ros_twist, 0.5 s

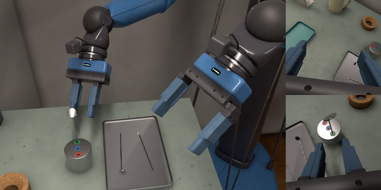R 593 -175 952, 65 33 -69, 45 -89 0, 32. L 607 96 1079, 72 -26 -64, -34 -94 0, 94. Camera 940 288 1453, -61 -49 -63, -63 78 0

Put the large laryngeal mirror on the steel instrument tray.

right_twist: {linear: {x: 0.043, y: 0.025, z: -0.021}, angular: {x: 0.00, y: 0.00, z: 0.00}}
right_gripper: {position: 0.020}
left_twist: {linear: {x: 0.000, y: 0.000, z: 0.000}, angular: {x: 0.00, y: 0.00, z: 0.00}}
left_gripper: {position: 0.094}
